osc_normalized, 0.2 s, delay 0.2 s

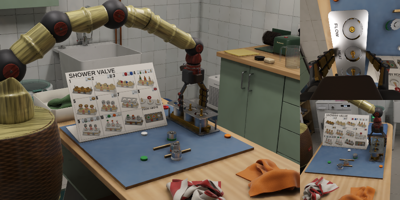R 831 53 99, 1 0 -100, -99 -11 -1, 109. Base. Camera -146 -1507 755, 42 85 -32, 90 -44 1

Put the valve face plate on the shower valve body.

[-0.001, -0.001, -0.016, 0.000, 0.000, 0.000, -0.49, 0.000, 0.000, 0.000]
